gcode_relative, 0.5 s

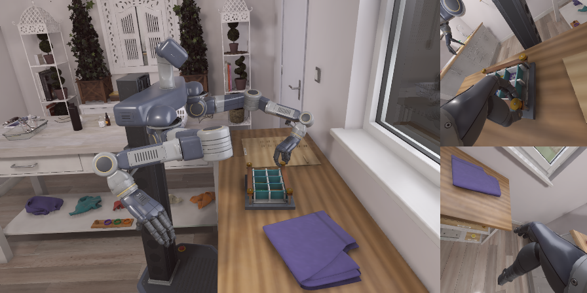R 140 -527 202, 0 0 -100, 96 -27 0, 96, tips 15 -12 123, 21 106 124, 4 106 125, -13 107 122, -28 104 102. L 510 161 92, -3 -2 -100, 80 59 -4, 28, tips 15 -25 124, 24 -67 125, 7 -68 125, -10 -43 56, -22 -42 51. Base. Camera 474 -1163 755, -18 90 -40, 98 18 -5

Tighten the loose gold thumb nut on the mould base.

T1 G91 G1 X0.1 Y0.8 Z0.4
T2 G91 G1 X0.8 Y0.7 Z0.6 A-0.3 B0.0 C61.2 S31.7
T2 M100 (thumb) -1.1 0.1 0.0
T2 M100 (index) -0.1 -1.0 0.5
T2 M100 (ring) 0.2 1.2 5.4
T2 M100 (little) -0.6 1.5 4.6
